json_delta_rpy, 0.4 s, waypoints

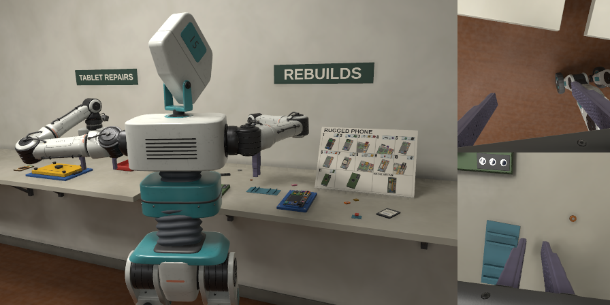R 538 -247 63, -1 0 -100, 96 -26 -1, 26. L 269 410 179, 0 0 -100, 0 -100 0, 128. Base. Camera -1264 -326 616, 96 11 -24, 11 -99 -4

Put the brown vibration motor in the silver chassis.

{"right": {"position": {"x": 78.8, "y": 31.9, "z": -24.6}, "rotation": {"roll": 0.0, "pitch": -0.8, "yaw": -1.9}}, "left": {"position": {"x": -0.1, "y": 0.0, "z": -0.1}, "rotation": {"roll": -0.1, "pitch": 0.0, "yaw": 0.0}}}
